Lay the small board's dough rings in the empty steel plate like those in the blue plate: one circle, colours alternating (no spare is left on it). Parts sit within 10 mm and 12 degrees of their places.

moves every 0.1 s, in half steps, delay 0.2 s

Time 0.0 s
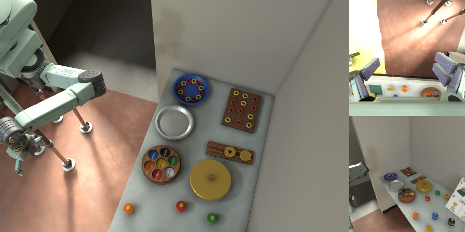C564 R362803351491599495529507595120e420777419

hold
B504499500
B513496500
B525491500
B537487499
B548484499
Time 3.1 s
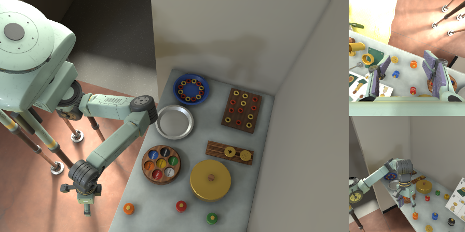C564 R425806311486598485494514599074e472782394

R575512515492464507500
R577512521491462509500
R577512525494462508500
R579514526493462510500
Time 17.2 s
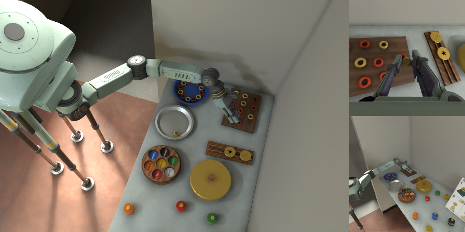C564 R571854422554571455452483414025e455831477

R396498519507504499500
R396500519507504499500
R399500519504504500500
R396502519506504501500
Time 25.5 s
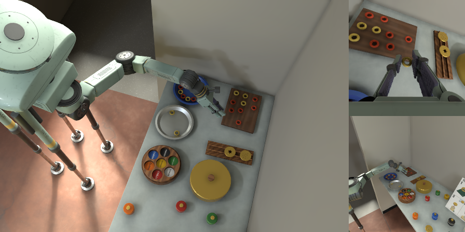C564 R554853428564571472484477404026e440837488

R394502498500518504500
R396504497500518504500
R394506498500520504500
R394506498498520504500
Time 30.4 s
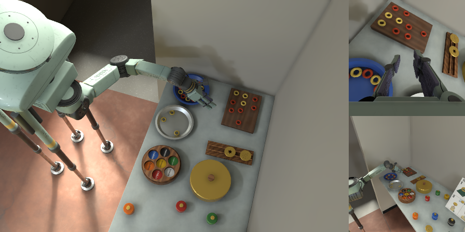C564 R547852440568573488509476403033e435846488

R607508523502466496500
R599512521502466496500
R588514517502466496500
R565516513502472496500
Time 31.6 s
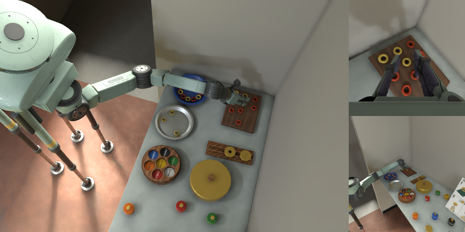C564 R586856447568570523552476418033e463835466

R499502502
hold
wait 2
R508516497499498502500
R516532495499494502500
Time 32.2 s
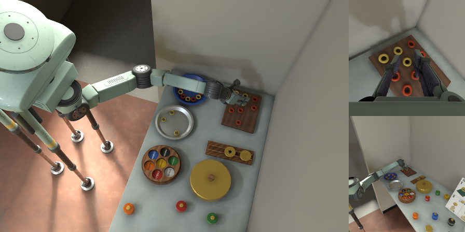C564 R586856448568570523552477418033e462835466

R513534496
R504520500
R499508502
hold
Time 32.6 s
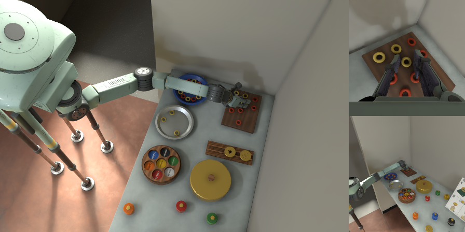C564 R588862447567570525554477419033e464836463

hold
R500502500500500500492
hold
hold
hold
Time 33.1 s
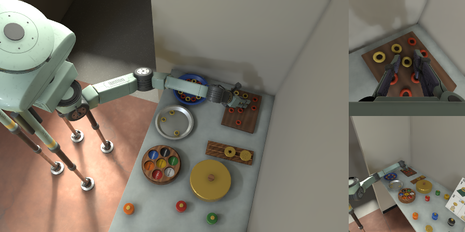C564 R588862447567570525554477419032e464837463

R500498500
R498490499
R491480496502504501500
R468470488502510501500
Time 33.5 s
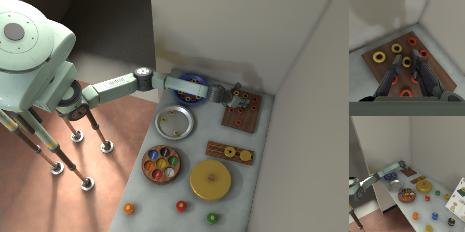C564 R588862447567570525554477419025e464837463

R444468478500516500500
R420472471500522500500
R407478462499522502500
R397486460499522502500
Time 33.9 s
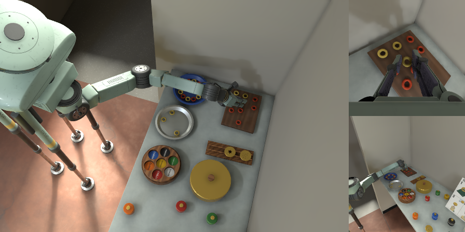C564 R581857444569570520548477416025e460838468

R394492458499524502500
R394498458499524502500
R398500458501524503500
R395504459501524503500
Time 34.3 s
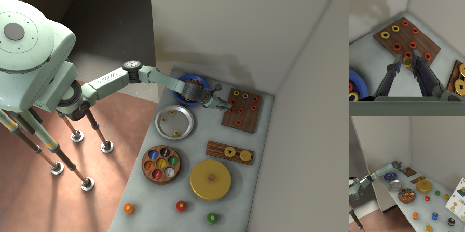C564 R560853436571570509534477409025e448844479

R394506458499524502500
R396510457499524502500
R398514458500524504500
R405518461500524504500e444524519
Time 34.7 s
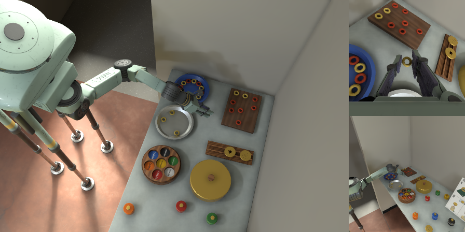C564 R538853427571570497517477404025e435851485

R420520469499522502500e446522513
R443524476499520502500
R467522486501516503500
R486514493
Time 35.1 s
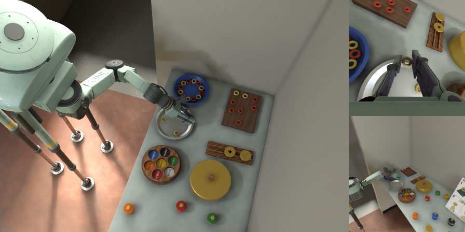C564 R518857419569570485501478403025e423856488

R496506498
hold
hold
R499516502
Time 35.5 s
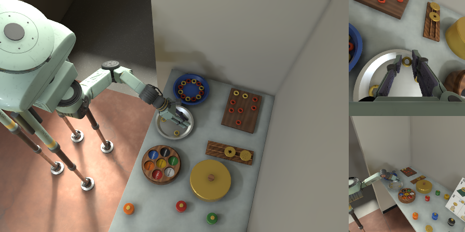C564 R514860417567571480495478403025e419858489

R499530502
R499528502
R500520500
R500510500
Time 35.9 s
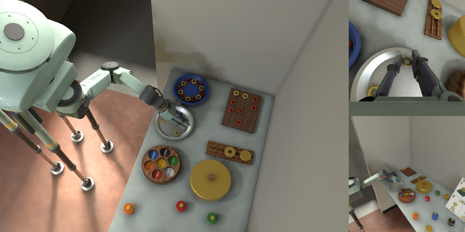C564 R514863418567571480495478403025e417860488

hold
hold
R500500500500500500508
hold
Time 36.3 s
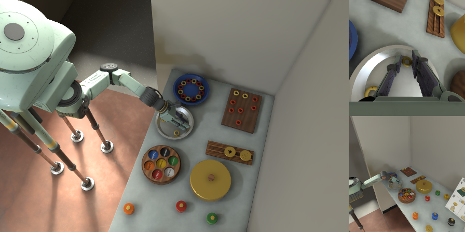C564 R514865418567571480495478403025e416862488

hold
hold
R501496503
R503486504500498500500
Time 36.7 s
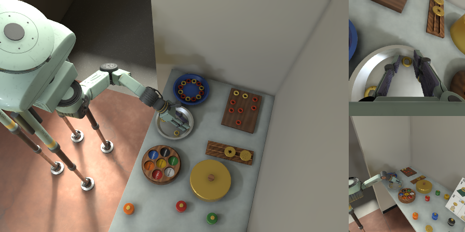C564 R514865417567571480495478403033e416862488

R515474510500492500500
R533464523500486500500
R554460539500480500500
R574462553500476500500
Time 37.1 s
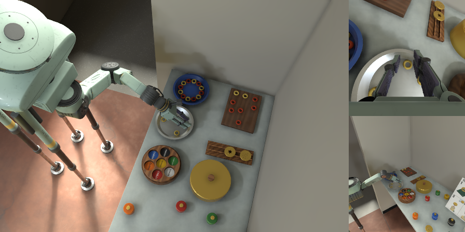C564 R516862419568571483498478403033e418860488

R586470561499474497500
R587480564499474497500
R588484565501472498500
R589488563501474498500
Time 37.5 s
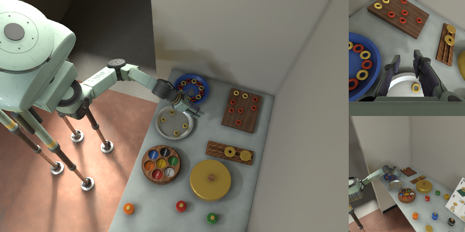C564 R532854431570571494515477404033e428853488

R589492563501474498500
R590496566501474498500
R593500565501474498500
R591504564501474498500
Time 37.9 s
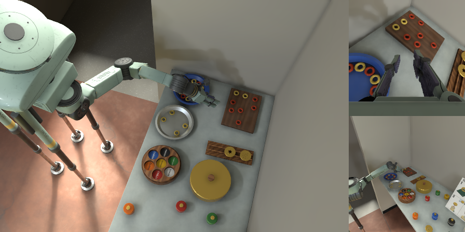C564 R551852444570571508534477409033e438847485

R587508559501474498500
R580512554501472498500
R563516540502476496500
R539518524502480496500
